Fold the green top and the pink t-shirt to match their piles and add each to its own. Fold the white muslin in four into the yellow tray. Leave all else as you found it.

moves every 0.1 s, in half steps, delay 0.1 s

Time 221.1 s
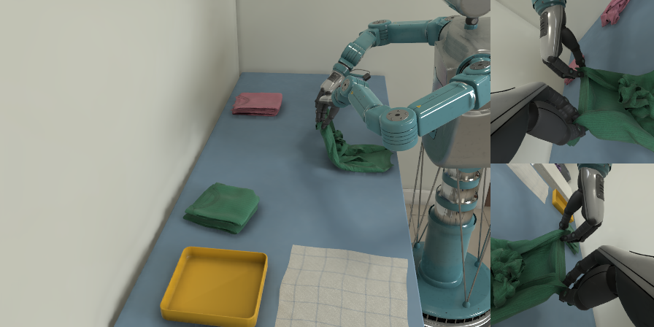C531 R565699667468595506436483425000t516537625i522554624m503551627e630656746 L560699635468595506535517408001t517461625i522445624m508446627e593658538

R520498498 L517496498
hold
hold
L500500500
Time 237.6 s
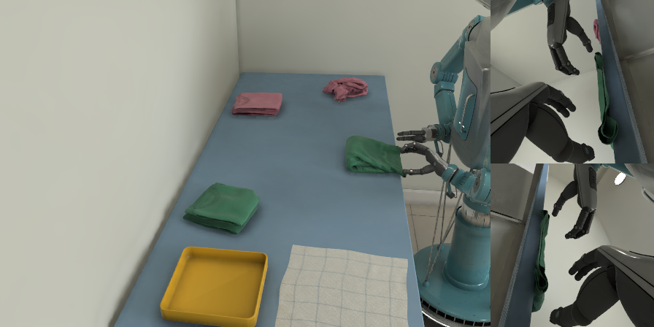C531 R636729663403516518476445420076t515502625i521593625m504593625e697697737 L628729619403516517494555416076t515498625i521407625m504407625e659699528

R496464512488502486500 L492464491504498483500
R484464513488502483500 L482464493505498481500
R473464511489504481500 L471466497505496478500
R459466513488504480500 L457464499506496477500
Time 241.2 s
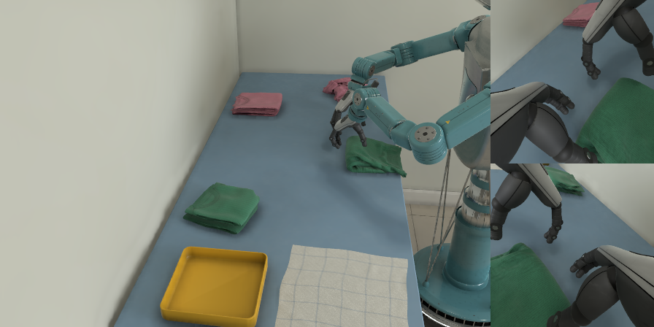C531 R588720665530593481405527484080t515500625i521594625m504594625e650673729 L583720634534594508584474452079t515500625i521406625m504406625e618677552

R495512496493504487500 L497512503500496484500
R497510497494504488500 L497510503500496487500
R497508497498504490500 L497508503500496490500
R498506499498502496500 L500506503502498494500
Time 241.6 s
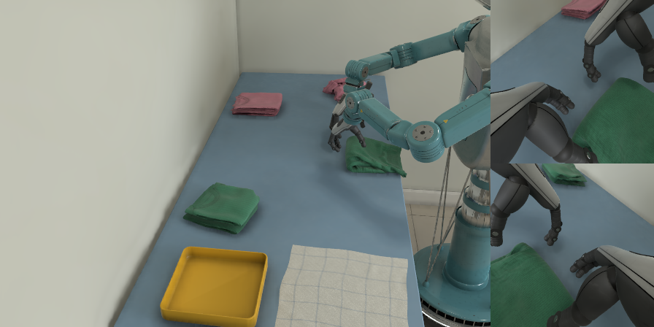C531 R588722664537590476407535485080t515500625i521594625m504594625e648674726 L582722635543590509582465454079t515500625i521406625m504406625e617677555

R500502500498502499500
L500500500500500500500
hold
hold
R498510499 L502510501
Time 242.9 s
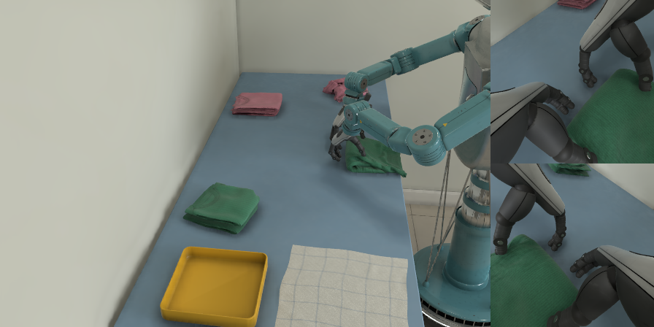C531 R588734661538589475408535486080t515500625i521594625m504594625e650679723 L584734637544589510582465454079t515500625i521406625m504406625e620682558

hold
R500500500
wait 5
R501500498t500502500i500497500m500497500 L501502498t500498500i500503500m500503500
R503502500t500504500i500494500m500495500 L503502500t500496500i500505500m500505500
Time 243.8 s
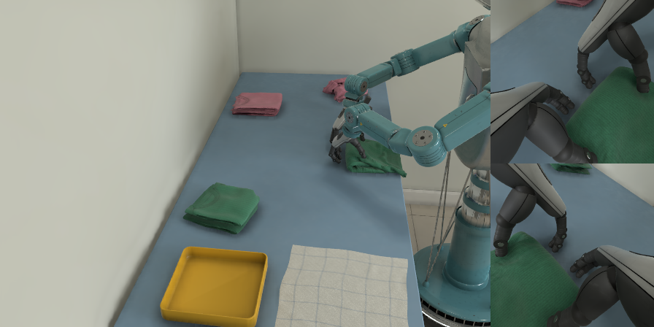C531 R588735661538589475407535486079t515500625i521594625m504594625e650680723 L584735637544589510582465454079t515500625i521406625m504406625e620682558

R503504500t500504500e497494503 L503504500t500496500
R503504500t500504500i500494500m500495500 L503502500t500496500i500505500m500505500
R503502500t500504500i500494500m500495500 L503502500t500496500i500505500m500505500
R504502498t500504500i500494500m500495500 L504502498t500496500i500505500m500505500
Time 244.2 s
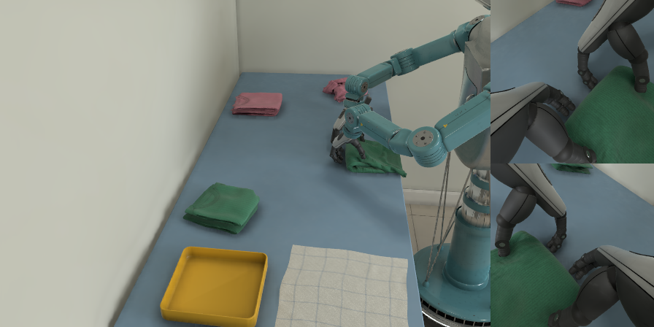C531 R589736661538589475408535486067t515504624i521586625m504587625e650679723 L585736637544589510582465454068t515495625i521413625m504413625e620683558

R503502500t500504500i500495500m500495500 L504504498t500496500i500505500m500505500
R503502500t500504500i500495500m500495500 L503504500t500496500i500505500m500505500
R503502500t500504500i500495500m500495500 L504502501t500496500i500505500m500505500
R503502500t500504500i500495500m500495500 L504502501t500496500i500505500m500505500
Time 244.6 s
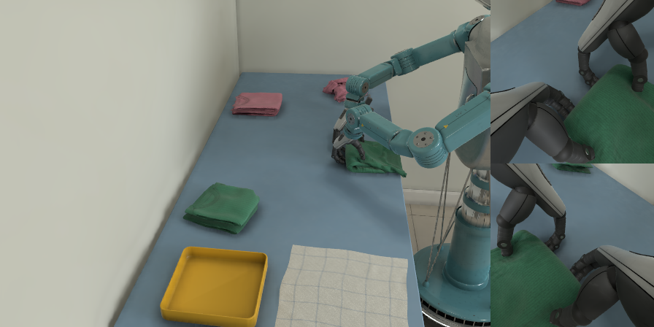C531 R590736661538589475408535486058t515508624i521580625m504582625e650679723 L585736637544589510582465455058t515492625i521418625m504418625e621683557

R503502500t500505500i500495500m500495500 L503502500t500496500i500505500m500505500
R504504498t500505500i500495500m500495500 L503502500t500496500i500505500m500505500
R504504498t500505500i500495500m500495500 L503502500t500496500i500505500m500505500
Rt500505500i500495500m500495500 L504504498t500496500i500505500m500505500
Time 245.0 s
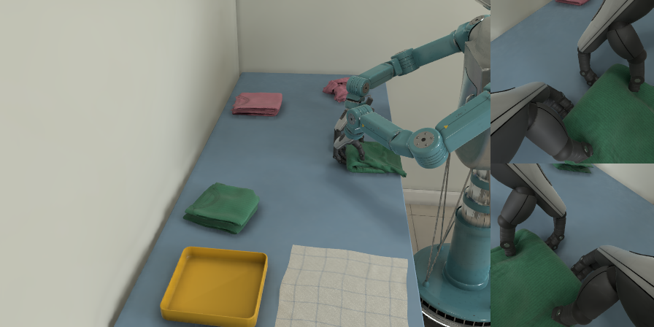C531 R590737661538589475408535486048t515513624i521574625m505576625e651680724 L586737637544589510582465454048t515487624i521424625m504424625e621683557

R504502501t500505500i500495500m500495500 Lt500495500i500505500m500505500
R504504501t500505500i500495500m500495500 L503504500t500495500i500505500m500505500
R503504500t500505500i500495500m500495500 L504502501t500495500i500505500m500505500
R503504500t500505500i500495500m500495500 L504502501t500495500i500505500m500505500
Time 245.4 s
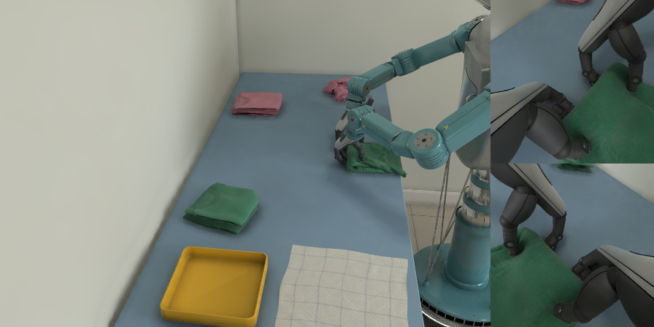C531 R591737661538589475407535486037t515517625i521569625m505570625e651680724 L586737636544589510582465454037t515482625i521430626m504430625e621684557

Rt500506500i500495500m499495500 L504502498t500495500i500506500m500505500
R503504500t500506500i500494500m499495500 L504504498t500495500i500506500m500506500
R504504498t500506500i500494500m500495500 Lt500494500i500506500m500506500
R506504499t500507500i500494500m500494500 L503502500t500494500i500506500m500506500
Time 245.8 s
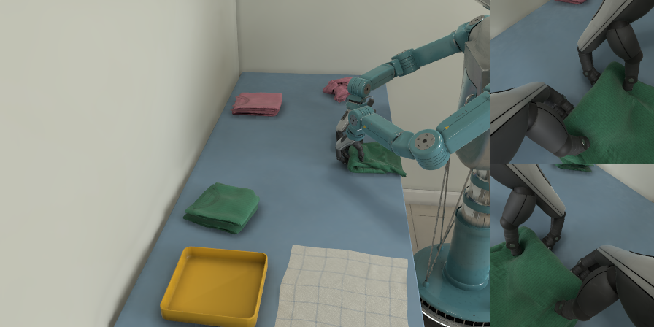C531 R592738661538589475407535486026t515522625i521563626m504563626e651680724 L587738636544589510582465454025t515477625i521436626m504438626e622684556

Rt500507500i500493500m500494500 L503502500t500494500i500507500m500506500
R503504500t500508499i500493499m500494499 L504504498t500494499i500507499m500506499
R504504498t500509499i500492499m500494499 Lt500493499i500508499m500506499
Rt500504499i499492499m500494500 L503504500t500493499i499508499m500506499
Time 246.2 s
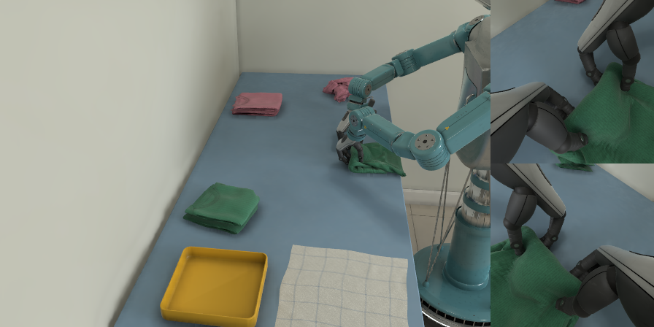C531 R592738661538589475407535486018t515526625i522558626m504558626e652681724 L588738636544589510582465454015t515472625i522441626m504443626e622685556

R506504499i499492499 L503504500t500494500m500505500
Ri499498499m500494499 Lt500499500i499508499m500506500
Rm500493499 L501502498i500504499m500506499
Rm500493499 L501502498t500495499i500504499m500505499
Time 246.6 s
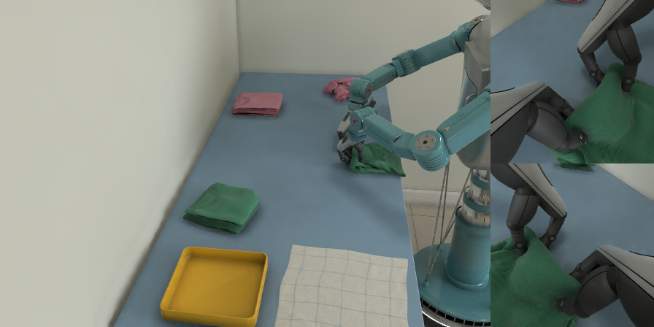C531 R593739660538589475407535486016t515524625i521556626m504553626e652681724 L588739636544589510582465454011t515473625i521446627m504448626e622685556

Rt500506499i500496499m501497499 Lt501480495i499511496m501505497
Rt501520495i499488496m501495496 Lt503468489i498519492m501509495
Rt502532490i499480492m501491494 Lt504460482i497526487m501512492
Rt504540484i498476488m501487493
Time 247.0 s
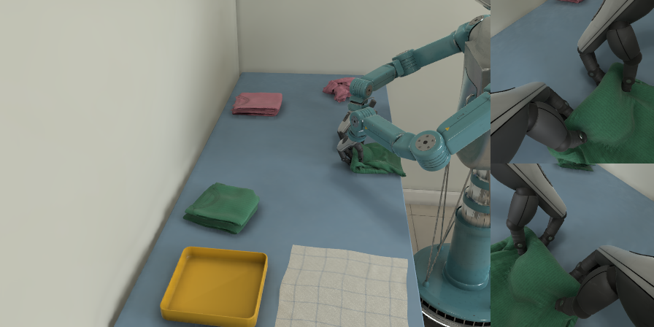C531 R593739660538589475407535485012t516526625i521553625m504552626e652681724 L589739636544589510582465454005t515469625i521449626m504449626e622685556

hold
Rt504539484i502478489
Rm501488494 Lt505463483m500513493
Rt503540483i498477489m501487493
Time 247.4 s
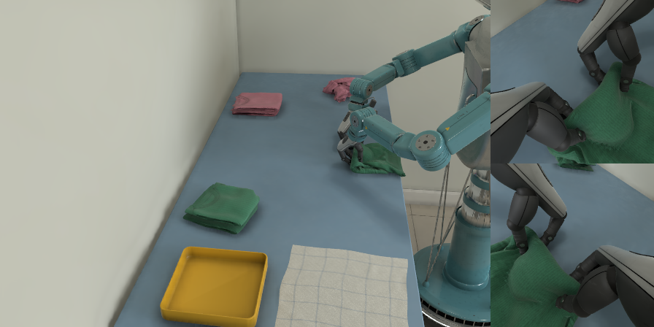C531 R593739660538589475408535485009t517527625i521551625m504550625e652681724 L589739636544589510582465455004t515468624i522449626m506449626e622685556

hold
Rt503541482i498477488m501487493
Ri497477488m502487493
Rt503542482m501486493
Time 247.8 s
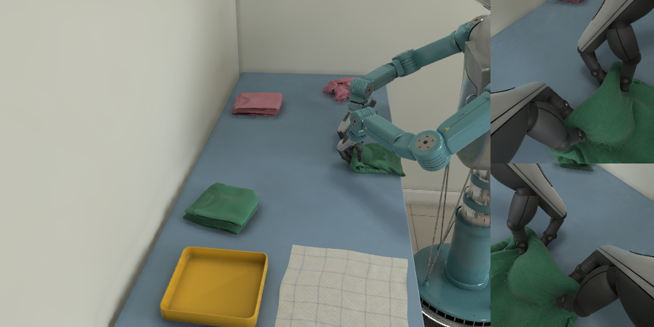C531 R593739660538589475408535486008t517526625i521550625m505549625e652681724 L589739636544589510582465455004t515468625i522449626m509449626e622685556

Ri497477488
Rt503543482i497477488
Ri497477488
R502500501 L501498498
R502492501500500503500i497476487m501486492 L501490498500500503500e496492492
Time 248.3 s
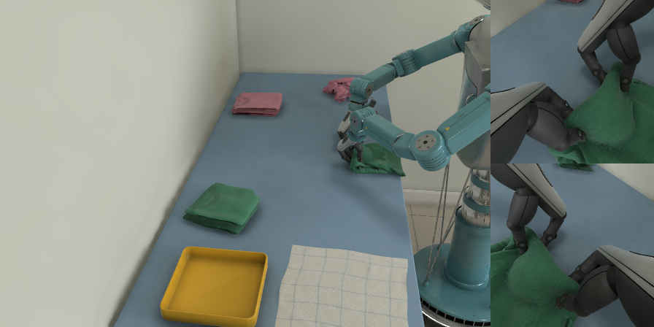C531 R593738660538589475407535486008t517526625i521549625m504549626e652681724 L589739636544589510582465455004t515468625i522449626m509449626e622685556

R502482501502500504500 L500480500501500506500
R500472500502500507500 L500470500502500507500
R499464502502500510500t503543482 L500462500502500510500
R500458500501500511500 L503458500502500510500
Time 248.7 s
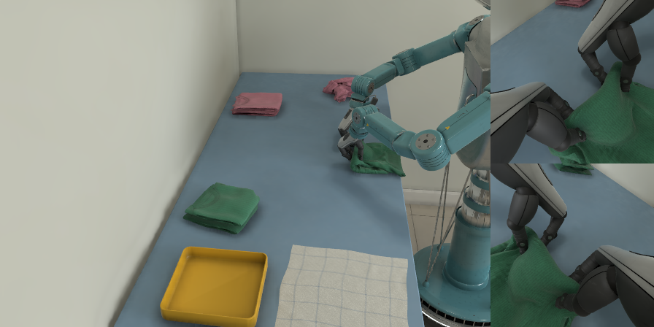C531 R593733660533591476406531486008t517527626i521549625m505549626e653679727 L589733636539591511584470454004t515468625i522449626m509449626e621683553

R502452501503500513500 L503454500501500511500
R502448501503500515500 L501448498503500515500
R500444500503500518500t503543481 L500442500505500519500
R497442500504500521500 L497440500505500522500
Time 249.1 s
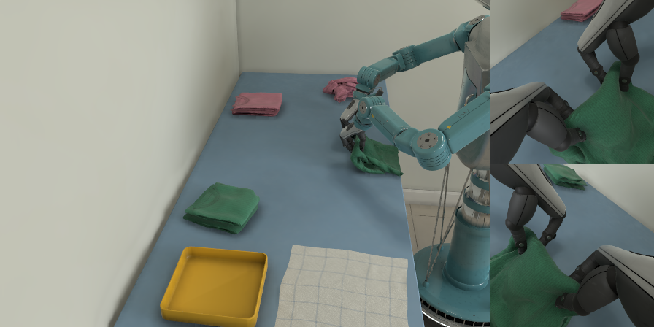C531 R593723660523595478403520487007t517527626i521549625m505549626e653677730 L589723636529595513586480454004t515468625i522449626m509449626e621680550

R494442501504500524500 L493442502504500524500
R490442502504498527500 L490444502503500525500
R487442503504500527500 L489444501503500525500e490480490
R485444503504500524500e497480510 L486444502504500524500
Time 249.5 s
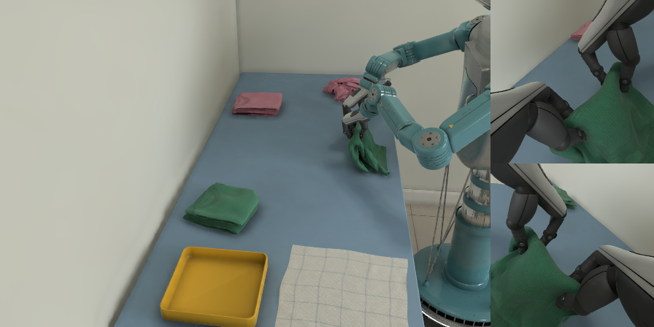C531 R591712661507598481401505487007t517527626i521549625m505549626e654674733 L586712637513598515588495454004t515468625i522449626m509449626e620677547

R485446503504500524500e497480510 L485446503506502525500
R485446503506500525500 L483444502506500525500
R485448503506500525500 L483446502504500524500
R482446503504500527500 L482446503504500524500
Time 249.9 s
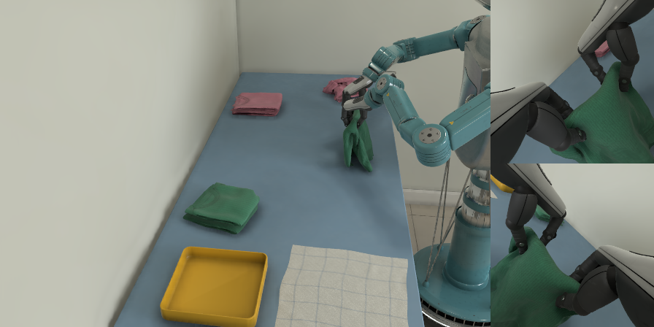C531 R587701662490598484402488487007t517527626i521549625m505549627e653670735 L583701637496598519588513454004t515468625i522449626m509449626e618674546

R479446504504500524500 L481448505504500524500
R476448504504500524500 L478450505504500524500
R475450503504500524500 L476450504504500524500
R475452506504500524500 L473450504504500524500
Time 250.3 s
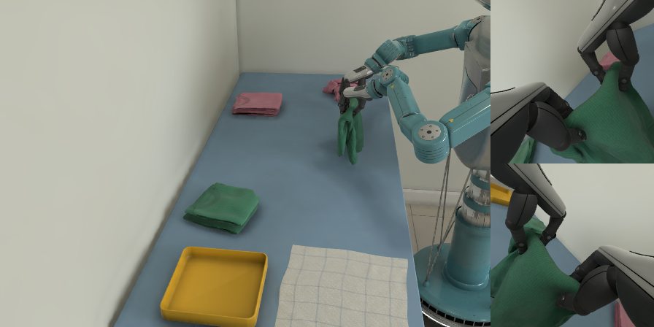C531 R582690662473595487405471486007t517528626i521549625m505550627e652668735 L577690638479595521584529454004t516468625i522449626m509449626e617672546

R475454506504498524500 L473454504504500524500
R474460507504500521500e496486502 L473460504504500521500
R475464506503500518500 L476464504503500518500
R476468504503500515500 L478468502502500517500
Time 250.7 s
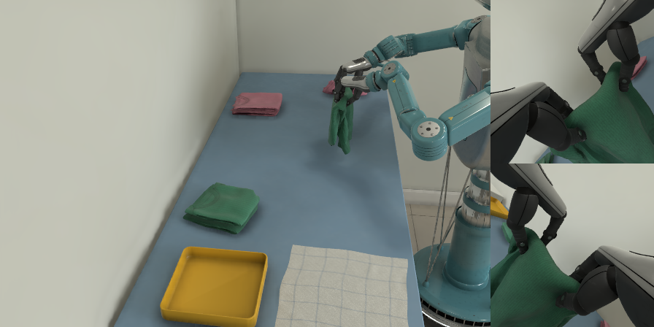C531 R575679664457590490412456485007t517528625i521549625m505550627e651666735 L571679639463590524578544455004t516468625i522449626m509449626e616670547

R480474502502500514500 L480474502503500515500
R483478502503500513500 L483478502503500513500
R487484503502500510500 L487482503501500508500
R493490502 Li497525487e497490497
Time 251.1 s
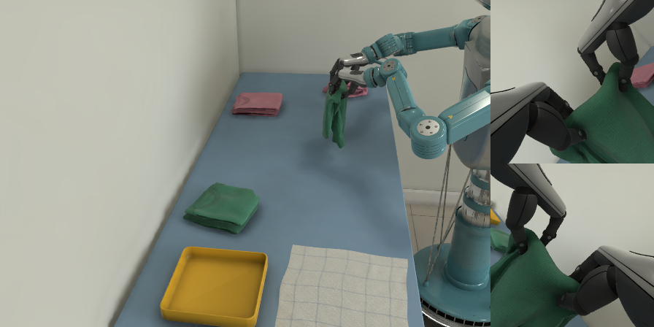C531 R571675664450586492415449484007t517528625i521549625m505550627e651665735 L567675640456586525574551456004t516468625i522449626m509449626e616669547

hold
L500500497502500501500
hold
L500500500
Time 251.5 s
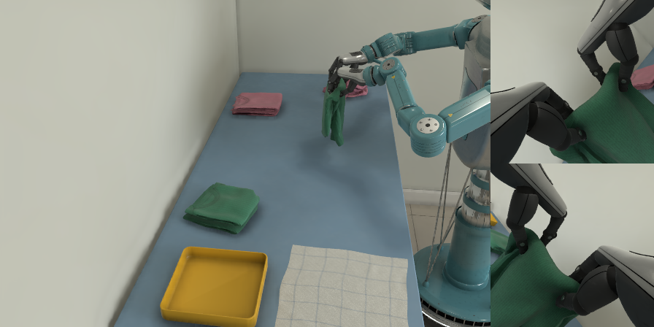C531 R571674664449586492416448484007t517528625i521549625m505550627e651665735 L567674640454585526573552456004t516468625i521449626m509449626e616668547

hold
hold
hold
hold
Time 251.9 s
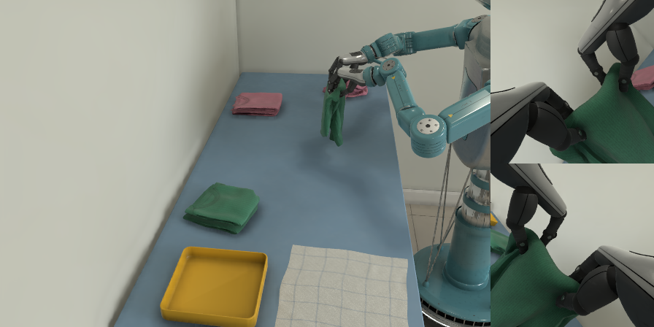C531 R571674664449586492416448484007t517528625i521549625m505550627e651665735 L567674640454585526573552456004t516468625i521449626m509449626e616668547

hold
hold
hold
hold
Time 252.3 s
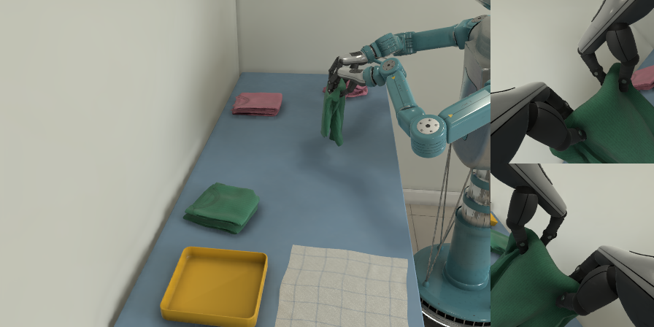C531 R571674664449586492416448484007t517528625i521549625m505550627e651665735 L567674640454585526573552456004t516468625i521449626m509449626e616668547

R500498500 L500498500
Re496504502 Le494504501
R500496500e492510504 Le489510501
Re486514504 L500498500e485514503
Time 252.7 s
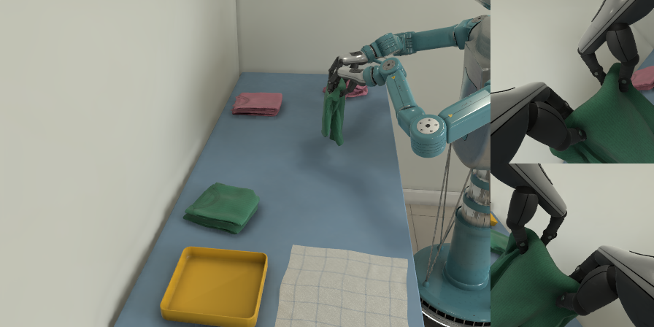C531 R571674664449586492416448484007t517528625i521549625m505550627e650666735 L567674640454585526573552456004t516468625i521449626m509449626e615669547

Re485516503 L500496500e483516505
Re485520503 Le482520506
Re483520502 Le482520506
R500500500e483518502 L500500500e482518506
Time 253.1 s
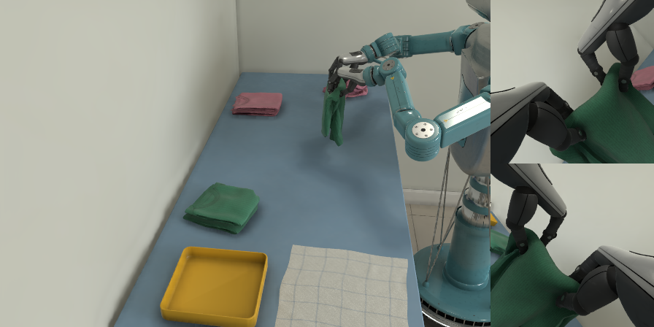C531 R571674664449586492416448484007t517528625i521549625m505550627e646670735 L567674640454585526573552456004t516468625i521449626m509449626e611673548

R500500500e486516502 L500500500e483514505
R500502500e490512502 L500502500e489512504
Re496506502 Le493506502
hold
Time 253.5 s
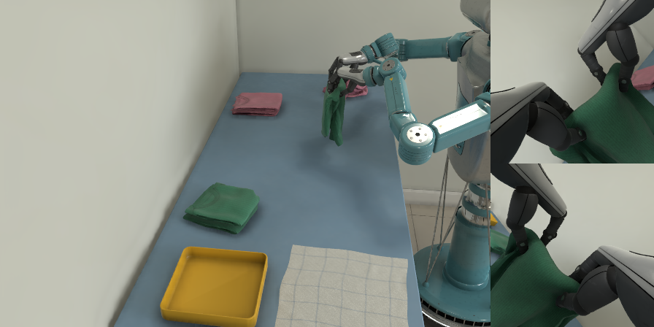C531 R571674664449586492416448484007t517528625i521549625m505550627e644672735 L566674640454585526573552456004t516468625i521449626m509449626e609675549

hold
hold
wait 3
B501501500
B502506499
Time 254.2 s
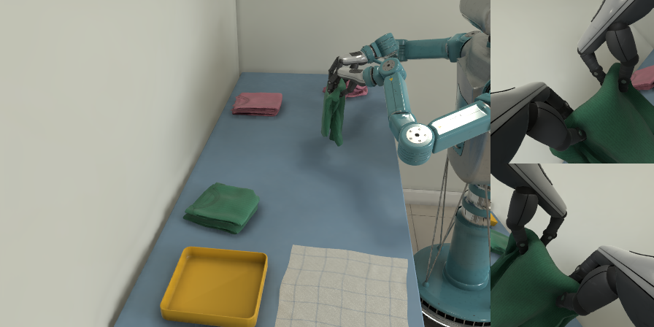C531 R571674664449585492416448484007t517528625i521549625m505550627e644672735 L567674640454585526573552456004t516468625i521449626m509449626e608675549

R500500500 B503514497
B504523495
B506531494
B508538493
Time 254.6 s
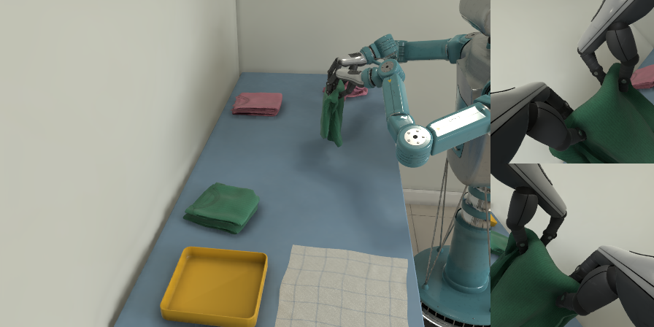C531 R569674659449586492416448485007t517528625i521549625m505550627e642672728 L564674635455585526573552456004t516468625i521449626m509449626e604675542

B509544491
L500500497 B510550490
B511556489
B512560488
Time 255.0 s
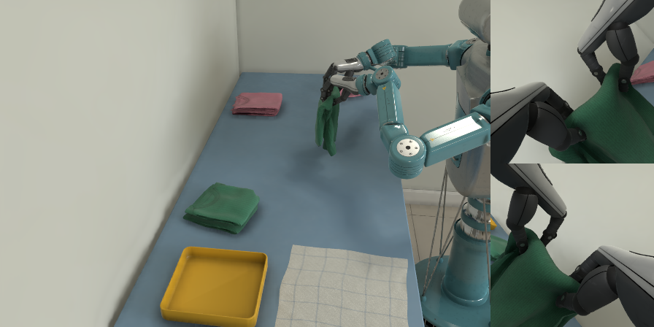C531 R561674642449585494415448487007t517528625i521549625m505550627e636672710 L555674618455585528571552453004t516468625i521449626m509449626e593675525

B513564487
B514566487
B515568487
B515569487
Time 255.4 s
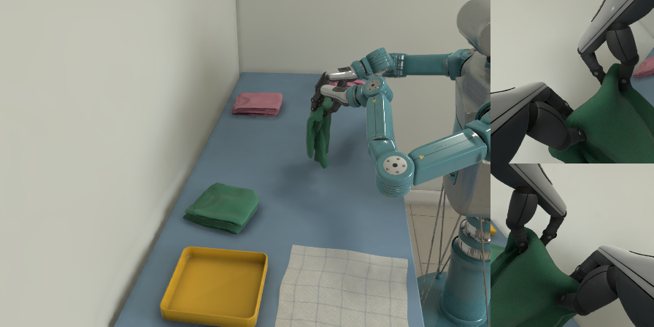C531 R551674623448586496415448490007t517528625i521549625m505550627e628672685 L545674599456585529570552451004t516468625i521449626m509449626e578675502

B514569486
B514568486
B514567487
B514564487
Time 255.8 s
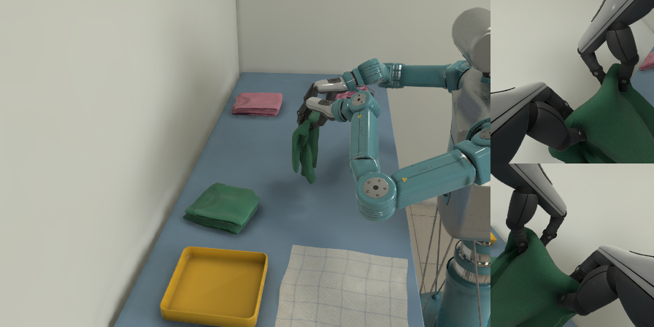C531 R539674601448586498415448494007t517528625i521549625m505550627e619672660 L532674578458585531567552448004t516468625i521449626m509449626e561675480

B513560488
B511555489
B510550490
B509545491
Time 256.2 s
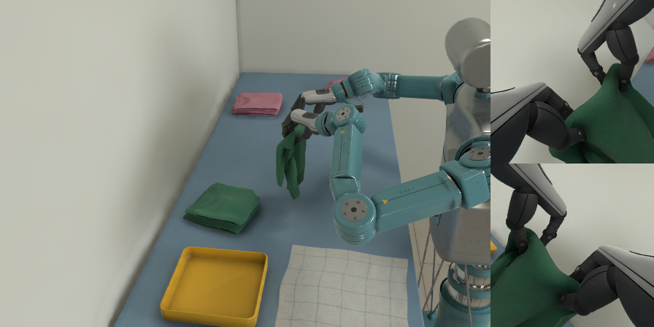C531 R528674583448586500414448497007t516528625i521549625m505550627e610672640 L520674560459585533566552446004t516468625i521449626m509449626e546675462

B508538493
B506531494
R503498503499500502500 B504523495
B503515497
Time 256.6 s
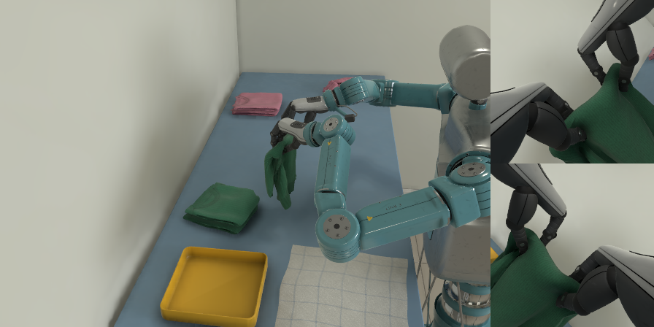C531 R521674572448586501414448499007t516528625i521549625m505550627e605672629 L513674549460585534564552444004t516468625i521449626m509449626e538675452

B502507499
hold
hold
R502500501
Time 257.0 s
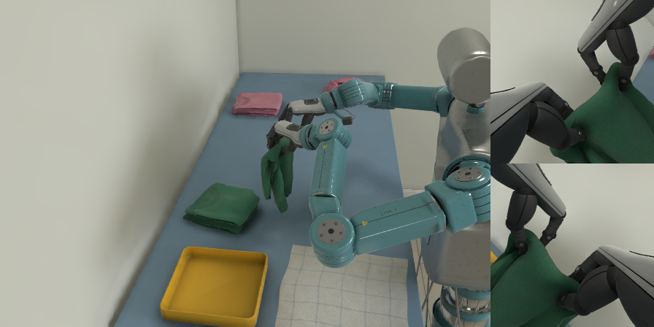C531 R520674571448585501415448499007t516528625i521549625m505550627e605672628 L511674547460585534564552444004t516468625i521449626m509449626e536675450

hold
hold
hold
hold
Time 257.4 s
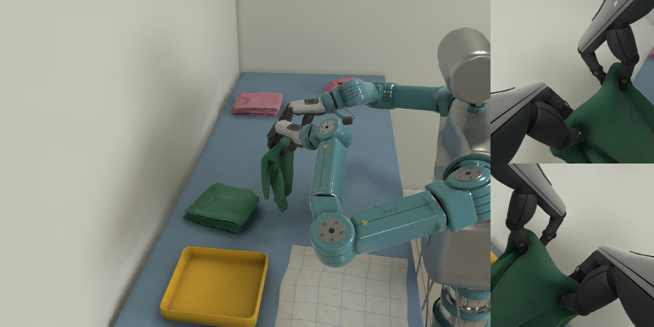C531 R520674571448585501415448499007t516528625i521549625m504550627e605672628 L511674547460585534564552444004t516468625i521449626m509449626e536675450

hold
hold
hold
hold
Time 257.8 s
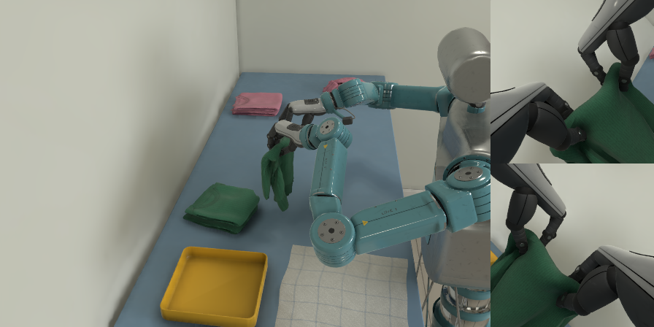C531 R520674571448585501415448499007t516528625i521549625m505550627e605672628 L511674547460585534564552444004t516468625i521449626m509449626e536675450

hold
hold
hold
hold
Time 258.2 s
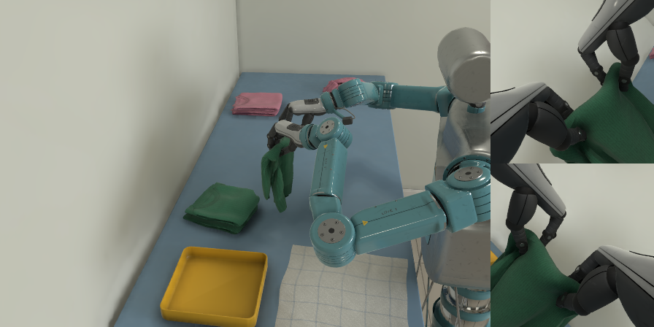C531 R520674570448585501415448499007t516528625i521549625m505550627e605672628 L511674547460585534564552444004t516468625i521449626m509449626e536675450

hold
hold
hold
hold
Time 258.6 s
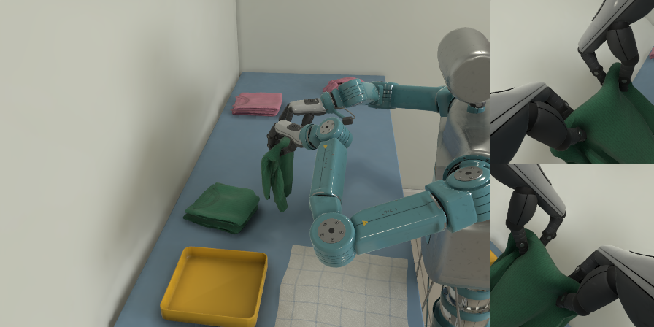C531 R520674570448585501415448499007t516528625i521549625m505550627e605672628 L511674547460585534564552444004t516468625i521449626m509449626e536675450

hold
hold
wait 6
L497500500
R490500502500502503500 L489500501502502501500
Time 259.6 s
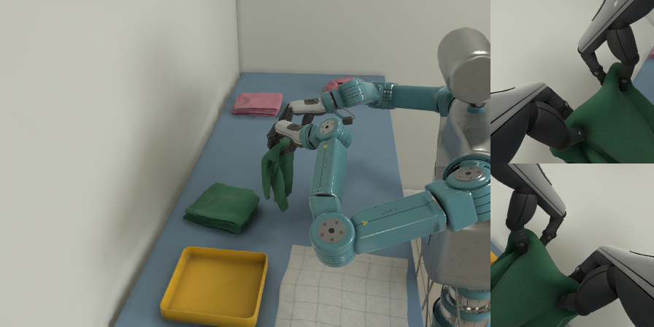C531 R520674570448585501415448499007t516528625i521549625m504550627e605672628 L511674547460585534564552444004t516468625i521449626m509449626e536675450

R482500503502502504500 L479500504502502504500
R471500505502502504500 L468500505501502506500
R465498505503504505500 L461500507502504507500
R460500509504506508500 L454498509502506507500
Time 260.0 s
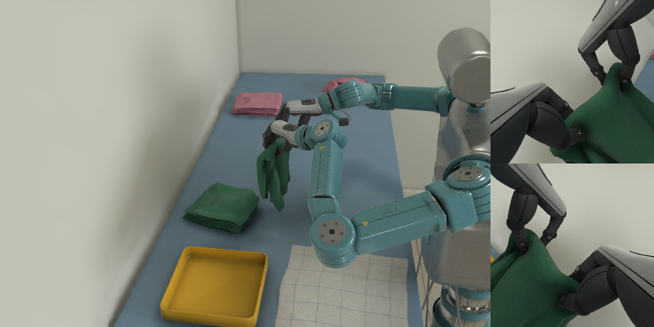C531 R515674571446584502416446500007t516528625i521549625m504550627e602673626 L506674548458584535562555443004t516467625i521448626m509449626e537676450

R454500509505506509500 L446500510504506508500
R447500511505506509500 L442500512505506509500
R443500513504506511500 L439500515505506509500
R445500514504506511500 L439500515505506509500
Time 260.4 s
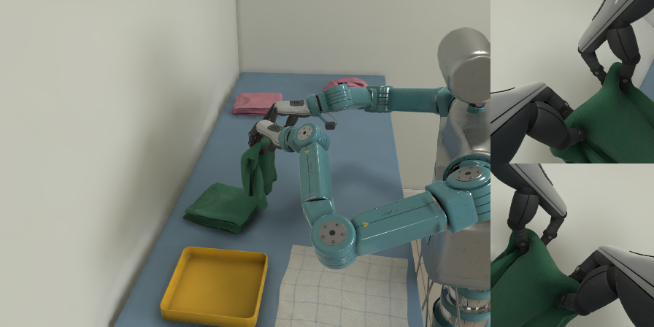C531 R505674574441581507419441502007t516528625i521549625m504550627e599674622 L495674551455580539556560442004t516467625i521448626m509449626e537676450

R445500514504506511500e481498479 L438500517504506511500e497492510
R443500516504508511500e479496478 L438500517504506511500
R442500515504508511500 L438500517504506511500
R442502515506506512500 L439502518506506512500
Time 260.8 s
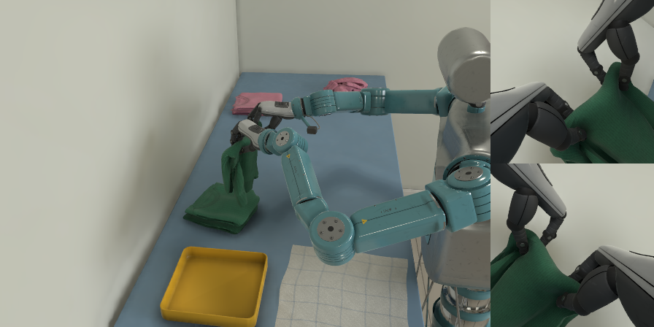C531 R491674577436575513424435504007t516528625i521549625m504550627e594674617 L480674555451575544548566442004t517467625i521448626m509449626e536675453

R442502518507504516500 L441502519509504515500
R444506522509502520500 L441504522511502519500
R444508524510500523500 L442510525511502522500
R445512527511500524500 L443514526512500523500
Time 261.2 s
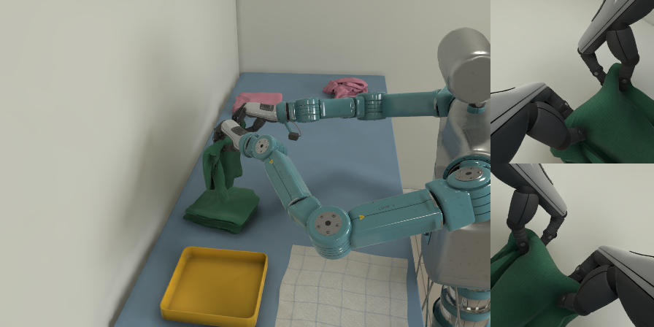C531 R480674581428567518432427502007t516528625i521549625m504550627e591676611 L469674559444567549540573445004t517467625i521448626m509449626e536677460

R446514529512500523500 L445514527512500523500
R449516528511500522500 L450516527511500522500
R453516529509500520500e486514463 L455516528511500519500
R460516527509500518500 L460518524509498515500
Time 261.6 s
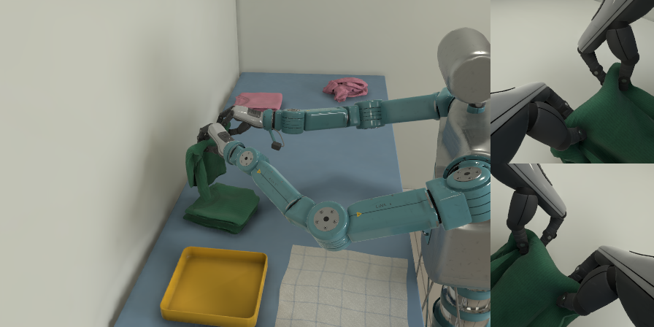C531 R468677588418552524445417495007t516528625i521550625m504550627e588680604 L456677566434552555526584452004t517467625i521448626m509449626e539681473

R466514524507500516500 L465516521507498513500
R472510519507500513500 L471512517506498512500
R479510514505500509500 L479510514505500509500
R488506508 L491506508
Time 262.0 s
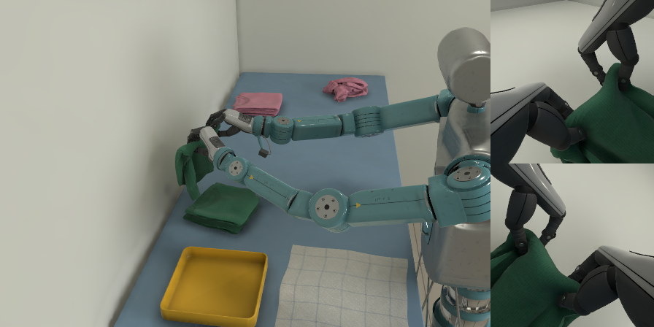C531 R462679592414544525452413491007t516529625i521550625m504550627e585681596 L450679570430545556520587455004t517467625i521448626m509449626e542678487

R497502503 L496502502500500503500
L498500499
hold
R502500501502500501500
